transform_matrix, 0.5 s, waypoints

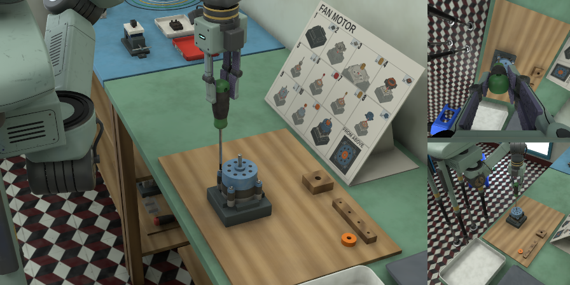R 541 34 279, 0 0 -100, 96 28 0, 31. Base. Camera 122 -944 864, 32 77 -55, 92 -38 0
matrix: -0.275 0.961 -0.003 0.541 0.961 0.275 0.000 0.034 0.001 -0.002 -1.000 0.279; gripper: 0.031
base: 0.000 0.000 0.000

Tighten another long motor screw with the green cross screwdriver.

matrix: 0.546 0.838 0.000 0.544 0.838 -0.546 -0.002 0.035 -0.002 0.001 -1.000 0.275; gripper: 0.022
base: -0.001 0.000 0.000
